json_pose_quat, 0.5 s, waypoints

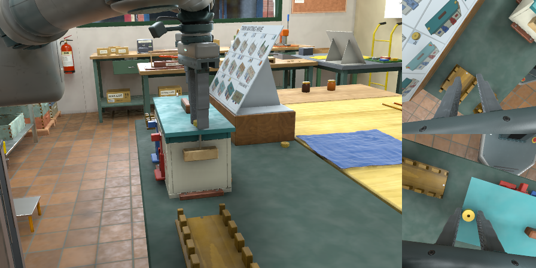R 398 -339 184, 1 0 -100, 2 100 0, 34. L 575 215 187, 0 0 -100, -81 -59 0, 33. Base. Camera 131 -1086 393, 32 90 -29, 94 -35 -3
{"right": {"position": [0.398, -0.339, 0.184], "rotation": [0.003, 0.008, 1.000, 0.002], "gripper": 0.034}, "left": {"position": [0.575, 0.215, 0.187], "rotation": [0.001, 0.891, -0.453, 0.001], "gripper": 0.033}, "base": [0.000, 0.000, 0.000]}

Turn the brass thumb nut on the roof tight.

{"right": {"position": [0.398, -0.339, 0.185], "rotation": [0.001, -0.438, 0.899, 0.004]}, "left": {"position": [0.574, 0.215, 0.187]}}
